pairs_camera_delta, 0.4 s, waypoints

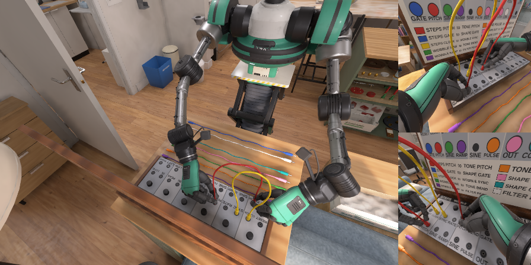R 46 201 554, 67 65 35, -36 70 -62, 0, tips 16 39 125, 16 55 126, 7 44 65, -10 41 57, -22 41 52. L 170 206 539, -44 23 87, 65 -58 49, 0, tips 17 -38 124, 17 -56 125, 6 -44 66, -9 -41 58, -21 -40 53. Base. Camera 635, -8 -67 -73

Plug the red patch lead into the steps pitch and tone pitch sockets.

R: position x=-1 y=+2 z=+3 rotation rx=+1.2 ry=-0.4 rz=+0.2 grip=+1 thumb thumb_x=+0 thumb_y=+13 thumb_z=-5 index index_x=+3 index_y=-13 index_z=-5 middle middle_x=+0 middle_y=+0 middle_z=-2 ring ring_x=+0 ring_y=+1 ring_z=-1 little little_x=+0 little_y=+0 little_z=-1 | L: position x=+0 y=+2 z=+2 rotation rx=+0.6 ry=+1.0 rz=-0.9 thumb thumb_x=-1 thumb_y=-9 thumb_z=-3 index index_x=+1 index_y=+10 index_z=-4 middle middle_x=+0 middle_y=-1 middle_z=-3 ring ring_x=-1 ring_y=-1 ring_z=-1 little little_x=+0 little_y=-1 little_z=-1 | base forward=+0 left=+0 turn_left=+0.0
